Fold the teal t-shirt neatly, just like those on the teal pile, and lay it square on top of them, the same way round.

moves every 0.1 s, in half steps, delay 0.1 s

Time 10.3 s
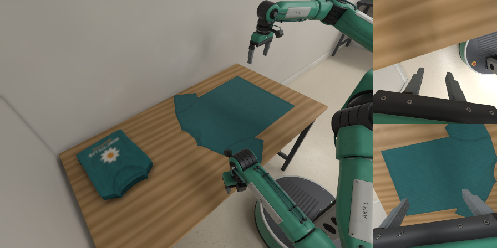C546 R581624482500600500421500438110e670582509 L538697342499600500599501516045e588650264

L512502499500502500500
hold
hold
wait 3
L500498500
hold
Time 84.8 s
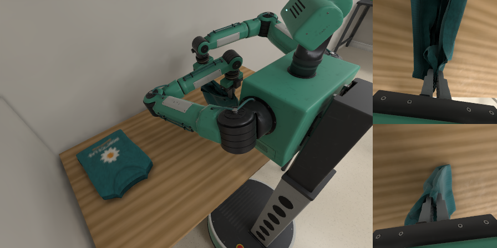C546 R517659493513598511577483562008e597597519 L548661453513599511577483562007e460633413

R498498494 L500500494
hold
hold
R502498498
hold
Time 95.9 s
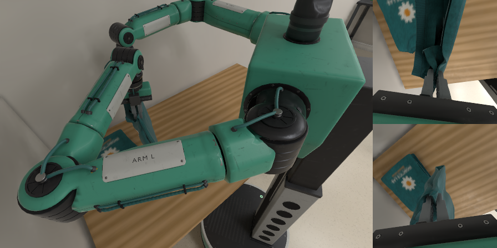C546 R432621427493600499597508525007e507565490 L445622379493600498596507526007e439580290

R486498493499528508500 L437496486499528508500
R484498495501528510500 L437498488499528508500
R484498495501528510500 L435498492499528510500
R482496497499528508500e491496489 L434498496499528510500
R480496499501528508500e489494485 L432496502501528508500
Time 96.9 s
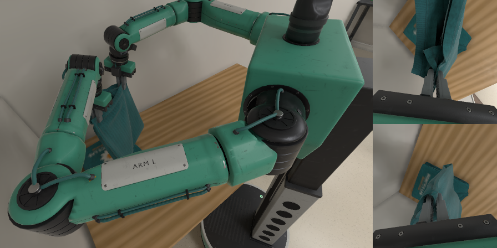C546 R420621426477597506594523476007e504563486 L408622377478597505595522476007e440578284

R470496508503526508500 L427496525503526508500
R469500510503526510500 L428500527503526508500
R467498510505526510500 L426498531505526510500
R467498512504526508500 L428498535505526510500
R467498512504526508500 L428496535505526510500
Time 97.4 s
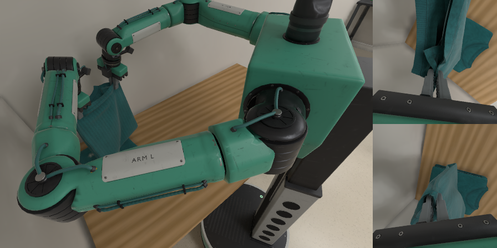C546 R411621428473595514584531456007e500563480 L387623383473595514585530456007e438580290

R467500512504524508500 L432496536504524508500
R469500512504522508500 L438496536506522508500
R471498514504520508500 L444498536506520508500
R475498512504518506500 L450498533504518506500e497500548
R477500512504516506500 L458498531504516506500e497494546
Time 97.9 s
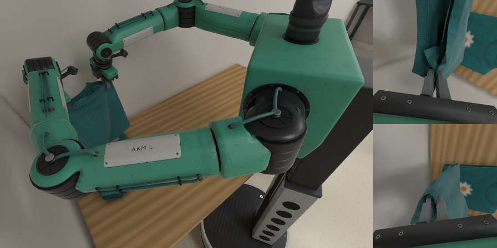C546 R402621432471593524572537441007e495563473 L369623392471593523572537442007e437582301

R481500509504514506500 L464496528504514506500e499500544
R483498509502512504500 L467496524502512504500
R486498507502510504500 L473496520502510504500
R488498507502508504500 L481496517502508504500
R492498504502506502500 L487498513502506504500
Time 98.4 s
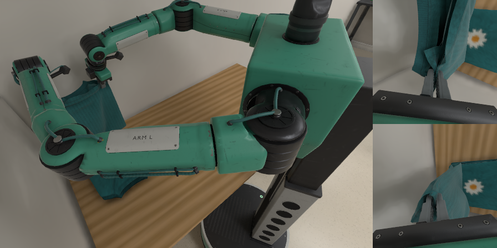C546 R395622434471591530563542435007e492564466 L359623398471591530564541435006e436581312

R496496502500504502500 L493496508
R500496502500504502500 L496496504
L500496504500502500500
hold
hold
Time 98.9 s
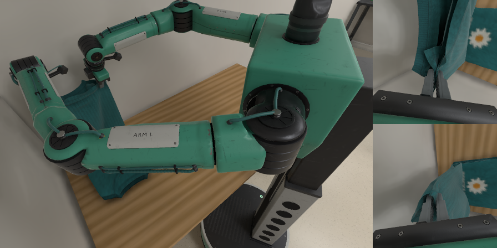C546 R394622434471591531562542434007e492565464 L357623399472591531562542434006e436581314

L504496500500500502500
hold
hold
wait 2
L506496502
R506496504 L506496504
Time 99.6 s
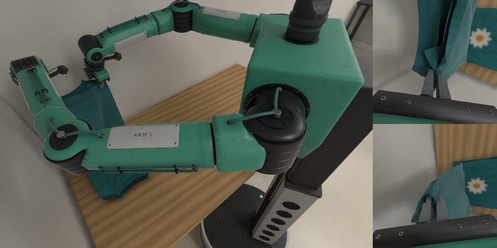C546 R394622434471591531562542434007e492565465 L357623399471591531562542434006e436581314

L506496502
hold
hold
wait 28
R502498502502500502500 L502498504502502502500
R498500504504502504500 L498498506504502504500
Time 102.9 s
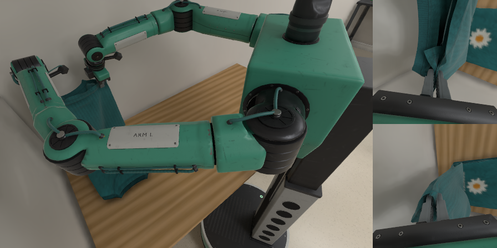C546 R395622434471591531562542434007e492565465 L357623400471591531562542434006e436581314

R494502506506504506500 L491500509506504506500
R491502509508504507500 L487502511506504508500
R487504511509504509500e493504482 L483504515509504509500
R487504511511504511500e493500480 L481504517511504511500
R487502513513504511500 L481504517513506511500
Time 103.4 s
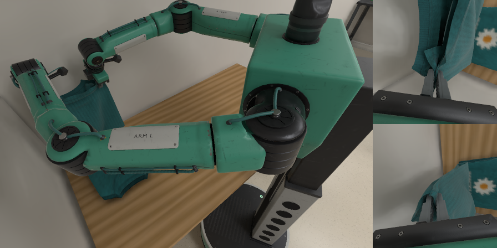C546 R392623436467587537558549435007e491565463 L354624402467587537558549435006e437583315

R487504511513506511500 L481502517513506511500
R485504513511506511500 L481502517513504511500
R487504511511504509500 L483504519513504509500
R487504511511504509500 L483504517511506509500
R489502509511504509500 L485502517511504509500
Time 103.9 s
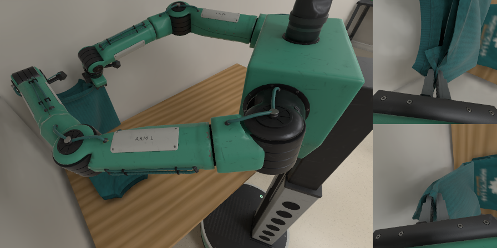C546 R387624439462579547550561439007e489565459 L348626406462579547551561439006e437587317

R492500506508504507500 L491500511508502507500
R498500504 L496498506
R502498504502500504500 L500496502502502504500
R504498504502500502500
L506496502
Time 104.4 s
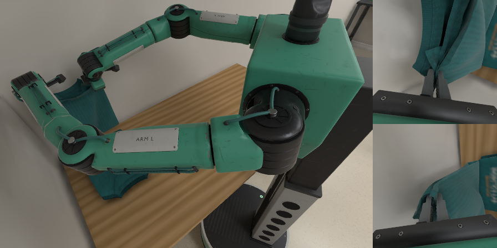C546 R384625440459574553546567441007e488567456 L344627409459575552546567441006e437589319

hold
hold
hold
hold
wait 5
R504496502500502502500 L502496504500502500500
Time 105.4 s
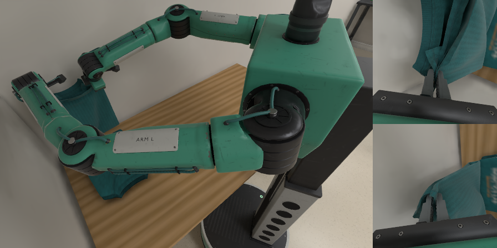C546 R384626440459574553546567442007e488567456 L344627409459574553545567441006e437590319

R502498502500506502500 L499496508500504500500
R502500502500510500500 L493498516500508500500
R500504502500512500500 L489502521500512502500
R500508504500510500500 L489504521500512502500
R502510504500508502500 L493508516500510500500
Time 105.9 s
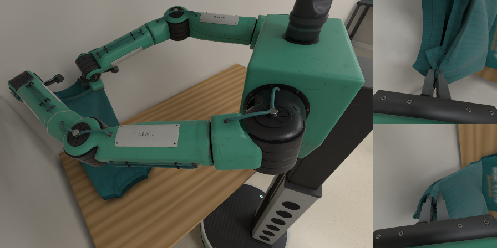C546 R384626441462574555542567439007e487568453 L342627412462574555542567439006e438589326

R502512502500506502500 L501512510
R504516502 L504518504500502502500
R504524500500502500500 L506524498
R504528500 L506528498
R504526500 L506524500
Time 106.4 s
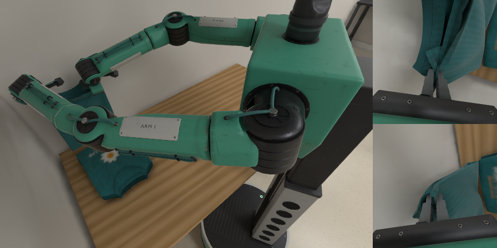C546 R383631441465574557539567437007e486572450 L340633414465574557539567437006e440589334

R504516504 L508514501
R506506504 L510504501
hold
hold
hold
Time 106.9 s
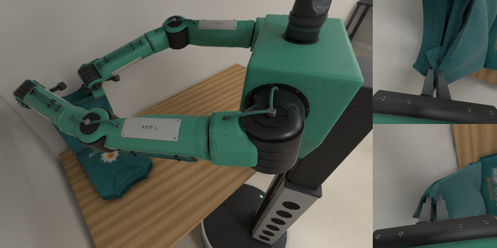C546 R383635441465574557539567437007e486575449 L340637414464574557539567437006e440591336

R504498500
hold
L510494497
L512494497
hold
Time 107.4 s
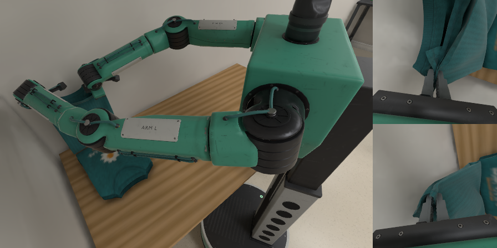C546 R383636441465574557539567437007e486575449 L340637414464574556539567437006e440591335

R504498500
hold
hold
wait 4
R506502500 L510500495
R510508495 L513508491
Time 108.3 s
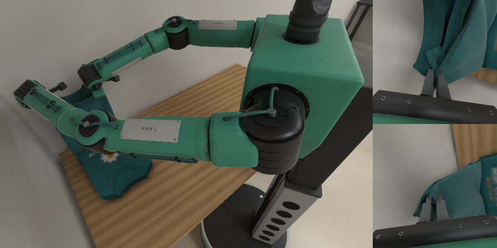C546 R383636441465574557539567437007e486575449 L340637414464574557539567437006e440591334

R515518489500498500500e500510496 L519518483500498500500
R519526483e500510496 L525526476e497522458
R524534474500496502500 L530534466502496500500e496526440
R530536468500494502500 L536538460502496500500
R536538468500494500500 L541538457500494500500
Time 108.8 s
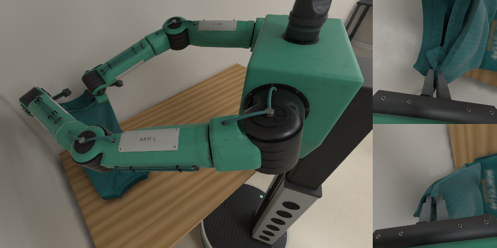C546 R386642437463574556540567438007e486576450 L344643409463574556541567438006e439597322

R536536466500496500500 L543536459500494502500
R536536466500496500500 L543536457500496500500
R536536464498494500500 L541538457500496500500
R536538466 L539538457500496500500
R536540468500496500500e497518488 L541540459500496500500
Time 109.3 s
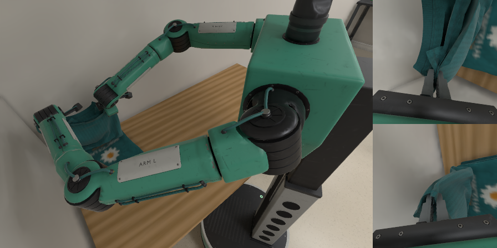C546 R395652428460574554544567440007e487580452 L354653398460574554544567440006e441604301

R536540468500496500500 L540540461500496500500
R534538468500496500500 L540542461500496500500
R530536470500496500500 L534536466
R525530476 L528530472500498500500
R519520485 L521518483
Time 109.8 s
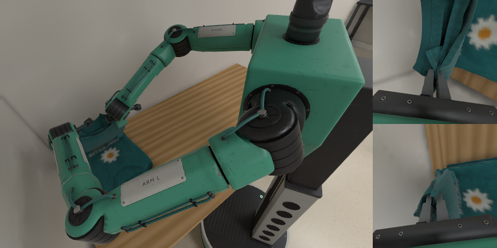C546 R403663419459574553546567442007e487584450 L364664387458574552546567442006e445609287

R514512493 L515510491
hold
hold
hold
hold
L502498500
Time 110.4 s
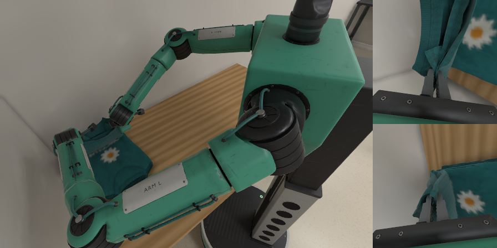C546 R405666417458574553546567442007e487586450 L366667384458574552546567442006e446611284

L500498502
R502496502500498502500 L500498502
L502496502500498500500
R504498502500500500500
hold
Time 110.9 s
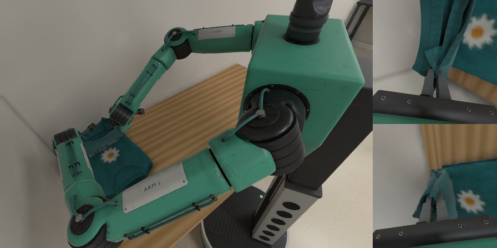C546 R405666417458574552547567443007e487586450 L366667385458575552547567442006e446611285

hold
L502498500
hold
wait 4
R506498498 L508498497
R510500493 L512500493
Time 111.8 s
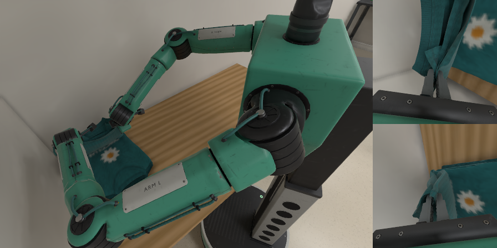C546 R405666417458574552547567442007e487586450 L366668384458575552547567442006e446611285

R517502487 L519502485e503498486
R523506481500498502500 L525506476500498502500e508500475
R530512472 L532512468e512502467
R534518468500496500500 L538518464502498500500
R536522466e499512484 L540522463502496500500
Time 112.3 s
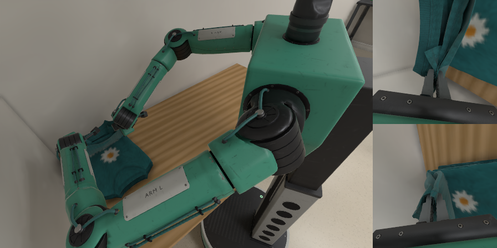C546 R409668412457574552547567443007e487587449 L370670379457574551547567442006e448611278

R534524468500498500500e499514482 L538524464500496500500
R534526468500498500500e499518480 L536526466
R532530470500498500500 L534530468500498500500
R530532472500498500500 L534532470
R528534472 L530534470500498500500
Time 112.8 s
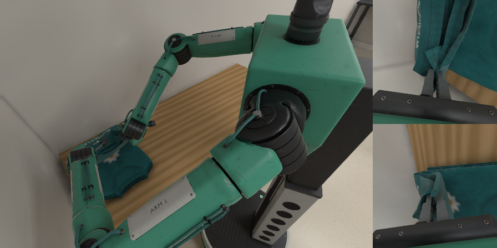C546 R418675403456574551549567444007e486591445 L379677370456574551549567444006e454613268

R528536474500498502500 L530538472500498500500
R529542476e507542484 L528542472
R525544478500498500500e511554487 L527544476500498500500
R523546479500498500500e513554485 L525544478
R521540483e509538483 L521540483500498500500
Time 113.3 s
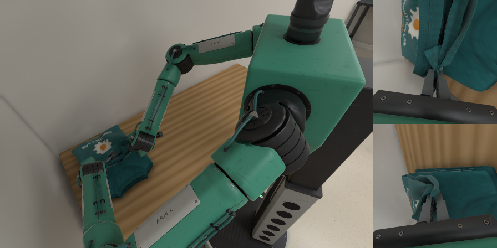C546 R424686397455574550550567445007e488600441 L386688362455574550550567445006e459616262

R517534487 L517534485
R512524493 L511524489
R508512496e508522496 L508512496
R504504500e508518501 L506504500
Re504508500
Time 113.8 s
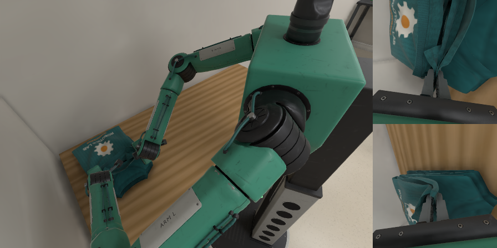C546 R427695393455574550550567446007e490608438 L390696358455574549550567445006e462619260

hold
hold
hold
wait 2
R506504498 L506504498
R510512495 L508512496
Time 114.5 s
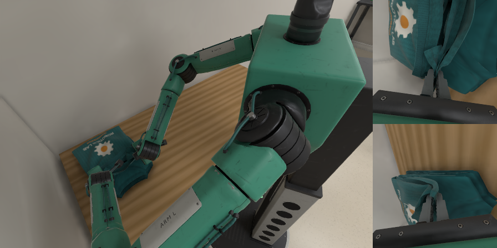C546 R427695393455574550550567445007e490609438 L390696358455574549550567445006e462620260

R512516495 L510516495
R510514495500498500511 L510514497500500500512
R508508497
R506502498498500500516 L506500498500500500517
R506496500 L506496498
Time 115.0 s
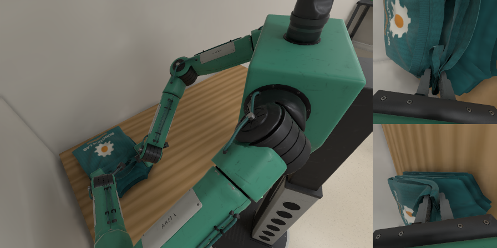C546 R429699392455574550551567446018e491611437 L391700357455575549550567445018e463621260

R506494498 L506494498
hold
R502496500
hold
hold
hold
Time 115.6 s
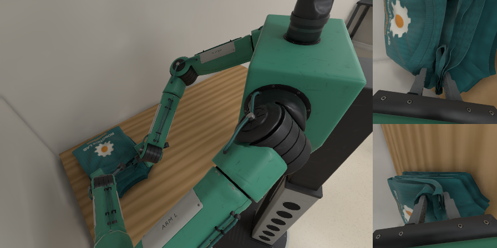C546 R429698392455574549550567445034e491611437 L392699357455575549551567445034e463621259

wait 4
R510498495 L510498493
R515498487498500498500 L515498487496500498500
R523498479494500494500 L523498479494500494500
R526496474489500491500 L527496476492500493500
R530496472487500489500 L530498470487500489500
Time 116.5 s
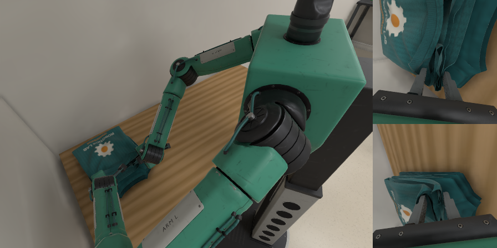C546 R432698388457577547552564443034e491611437 L395700353457577547552564443034e464619257

R532496470487500489500 L534494470485500487500
R534494470485500487500 L534490468485500487500
R532486470483500485506e499494510 L532486468483500485506
R526476474481500481500 L526478474481500483500
R517466481479500481504 L519466483479500481503
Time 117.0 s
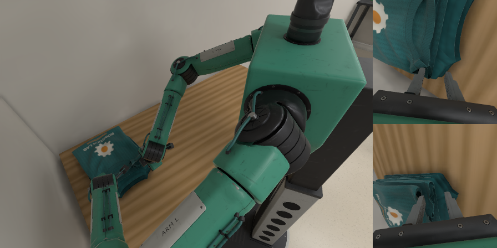C546 R440696380467587536559549436040e491612440 L403698345467587536559548436040e464614253

R508456494477500479500 L510454493477500479500
R500450506477500477504 L500446504475500478504
R493448512477500479500 L491446513475500478500
R485452519479500481500 L485450519477500479500
R483462519481500483500 L483458521481500483500
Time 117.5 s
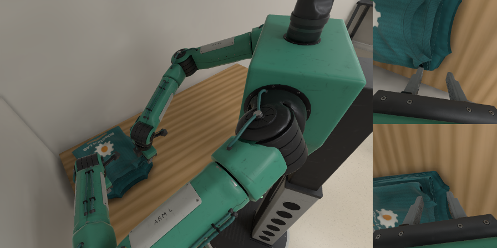C546 R440685380485597516566523429048e492607450 L403686345485598516566522428048e458608258

R487474519485502487500 L487470519485500487500
R495484510492500493500 L495482510
L500492504498500498503
R504498500500500500500
L502498500
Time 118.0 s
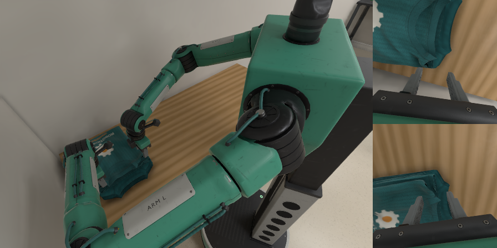C546 R437680383493599508568510427048e493606455 L400681348493599508567511427051e452606267

R502498502
hold
hold
hold
hold
R498504504500500500492 L498504504498500500490
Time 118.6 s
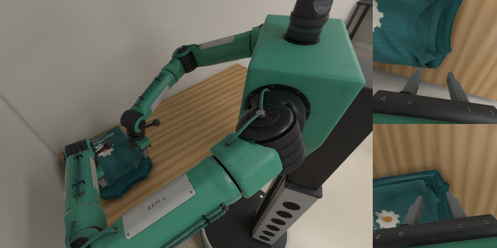C546 R437680383493599508567511427048e493606455 L400681348493599508567511427051e452606267

R493512510498500498500 L493510508496500498500
R483522517496500496500 L483520517496500496500
R475530524496500496500 L477528523496500496500
R474534526494500496500e501514490 L475532524494500496500
R474534526494500496500 L473532524494500496500
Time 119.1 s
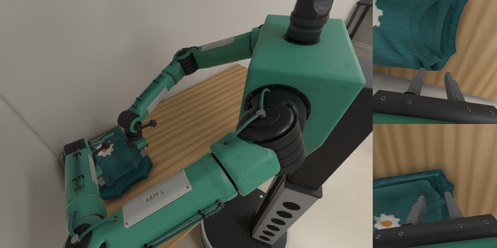C546 R433686386496600505568507427040e493609454 L396687351496600505568506427041e449608274

R474532526494500496500 L473530524494500496500
R475530524496500496500 L477530521496500496500
R481524519496500496500 L483522517496500498500
R489516513 L489514511496500498500
R496506506 L496504506
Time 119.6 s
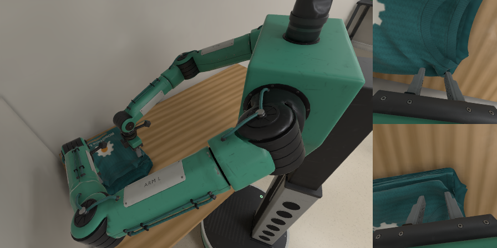C546 R426694392500600500568500426040e494612452 L389695357500600500568500426041e446612287

hold
hold
hold
hold
L502498502
R504498500500500500506 L502498502500500500505
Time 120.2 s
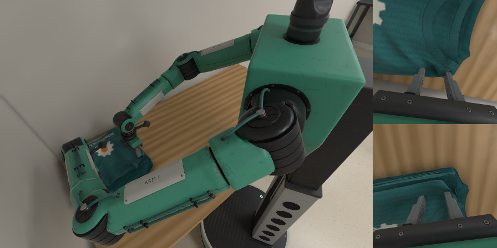C546 R425694392500600500568501427040e494613451 L389695357500600500568500426041e446613289

R506500498 L506500498
R510502493 L508502494
R513506489 L511508489
R517508485 L511512489
R513512489 L510516493
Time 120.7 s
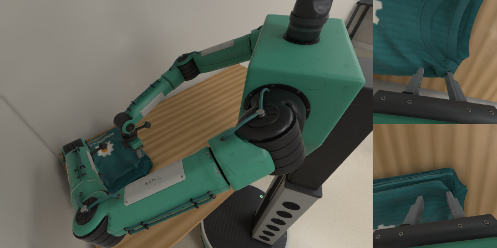C546 R426695391500600501568500426046e494614451 L390697356500600500568500426046e447613288

R508516496 L506516498
R504520502 L504518500e499504512
R504520502 L502518500
R504516502 L502514502
R502510500 L504510502
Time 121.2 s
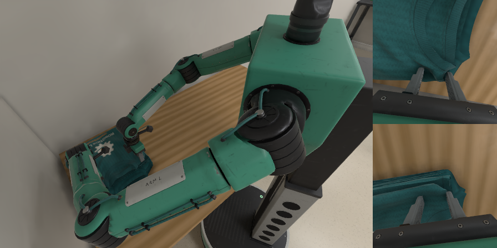C546 R428700390500600500568500427046e495617449 L390702355500600500568500426046e447615288

R502504500 L502504502
L502500500
hold
hold
R500500504500500500494 L500498504500500500495
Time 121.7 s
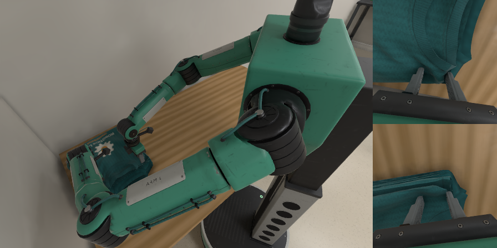C546 R428702389500600501568501427046e495617448 L390703355500600500568500426046e447616289

R498500506500500500490 L498498506500500500490
R497498508498500500490 L497496508500500500492
R497498508498500500490 L496496506500500502490
R499498508 L497496508
R498498506500500500490 L497498508500500500492
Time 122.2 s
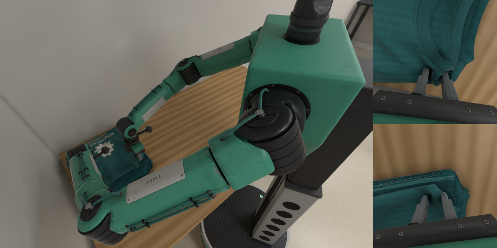C546 R427702391500600500568500427027e495617448 L389703356500600500568500426026e447616290

R497498508502500500490 L497498508
R497500508500500500494 L499498508500500500493
R497500508 L496498506
R497500508500500502494 L496498506500500500494
R497498508500500502494 L496498506500500500494
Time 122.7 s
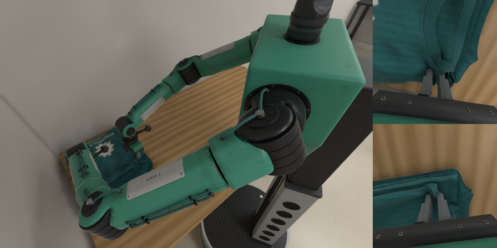C546 R425702392500600500568500426005e495617448 L388703358500600500568500426006e446616293

R499500508 L498498506
hold
hold
R502500502502500500490 L502498502500500502490
hold
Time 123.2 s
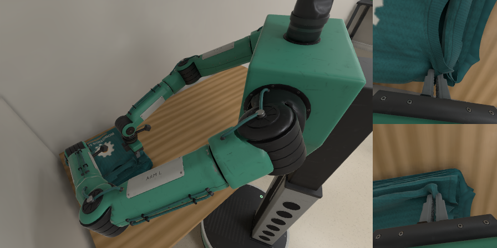C546 R425702393500600500568500427004e495617448 L387703358500600500568500426005e446616295

L502500502500500500500
hold
L502498502
hold
L502498500
hold
R502496504 L502496500
